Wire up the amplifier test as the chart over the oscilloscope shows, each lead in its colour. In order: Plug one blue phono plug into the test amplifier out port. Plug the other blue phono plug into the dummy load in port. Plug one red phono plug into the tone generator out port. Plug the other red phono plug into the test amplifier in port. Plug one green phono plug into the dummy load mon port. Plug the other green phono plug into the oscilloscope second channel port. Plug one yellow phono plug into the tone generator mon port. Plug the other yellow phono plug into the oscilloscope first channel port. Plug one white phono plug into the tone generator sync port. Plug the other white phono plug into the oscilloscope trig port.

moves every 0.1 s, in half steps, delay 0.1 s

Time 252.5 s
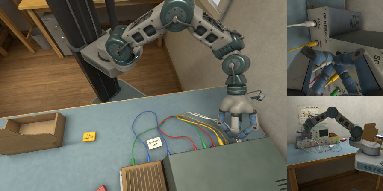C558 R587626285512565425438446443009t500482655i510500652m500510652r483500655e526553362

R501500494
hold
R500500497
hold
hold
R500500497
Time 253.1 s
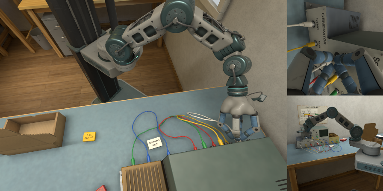C558 R588626284513565425438446443009t500482655i510500652m500510652r483500655e526553361

R501500494497500500500
R501500494485500497500
R500500497474500495500t500510495i492500495m500492495r515500491
R500500500465502494500t500512494i488500493m500488493r519500489
R500500500468502494500t500515491i484500489m500484489r524500485
R499498496485500497500t500518490i480500486m500480486r528500482
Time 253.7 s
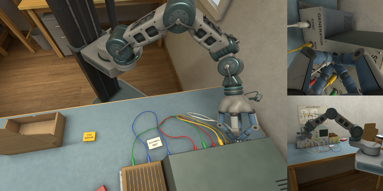C558 R588626284514553416436440452009t500482655i510500652m500510652r483500655e529556364

R498496491503500500500t500520488i477500483m500477483r531500478
R500496487508500501500t500523486i474500480m500474480r535500475
R503498485506500501500r534500475
R501500482503500500500
R502500483
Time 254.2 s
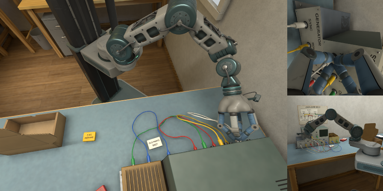C558 R588626283514551415436439453005t500484654i509500651m500508651r485500654e530557364

R501502479
R502502476
R503500470
R505500464
R504500469
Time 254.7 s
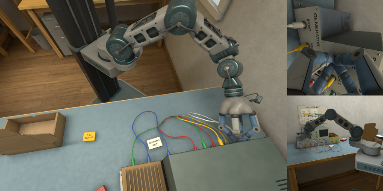C558 R589626281514552416437439452005t500484654i509500651m500508651r485500654e530557363

hold
R503502468
hold
hold
R499502483
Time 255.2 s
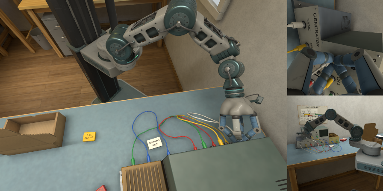C558 R589626281514553417437440451005t500484654i509500651m500508651r485500654e530557362

R498502497t500520487r533500476
R498502497t500514492i483500488m500483488r524500484
R499502498t500501499i501500500m500502500r505500497
Rt500491503i515500506m500516506r491500503
R499502496t500490504i516500506m500516506r489500504
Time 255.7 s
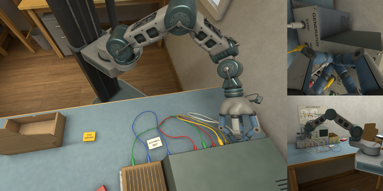C558 R589625281514552416436440452008t500483654i511500652m500511652r484500654e530557363

Rt500490504i515500505m500515505r488500504
R499502496t500493502i515500505m500515505r490500503
R498494497t500499500i515500505m500515505r495500501
R494486502i515500506m500515506r500500499
R493474513i514500505m500514505r502500499e485488507
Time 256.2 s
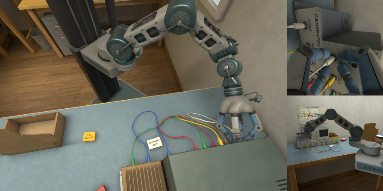C558 R589625283514552416436439452030t500472658i521500655m500521655r471500658e530557364

R491466524t500494500i520500504m500520504r496500500
R490458540503500500500t500487500i525500500m500524500r488500500
R491452557506500501500i510500499m500510499
R488444567515500503500i500500498m500500498
R485442569526500505500
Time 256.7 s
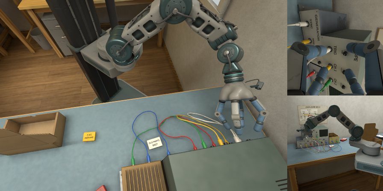C558 R586615293514554417436441450065t500462658i546500659m500545659r463500658e525550368

R487446568532500506500i495500499m500495499
R490452566532500506500
R491458557528500507500
R492464549524500505500
R492472539518500504500
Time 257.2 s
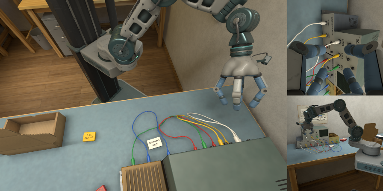C558 R584604308513572432439451437060t500460658i540500658m500540658r461500657e515539373

R494478532512500503500
R495484524507502502500
R497490515
R498496507
hold
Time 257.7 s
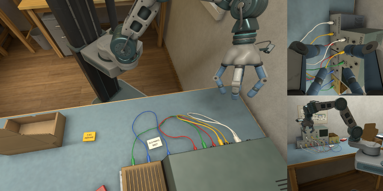C558 R582598317511579439440456433060t500460658i540500658m500540658r461500657e514537376

R500500500
hold
hold
hold
hold
hold
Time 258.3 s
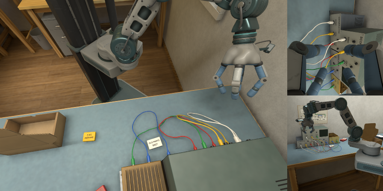C558 R582598317511579439440456433060t500460658i540500658m500540658r461500657e514537376

hold
hold
hold
hold
hold
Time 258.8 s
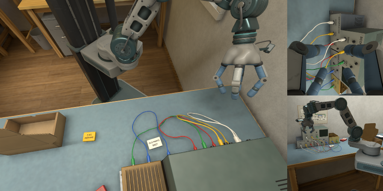C558 R582598317511579439440456433060t500460658i540500658m500540658r461500657e514537376

done
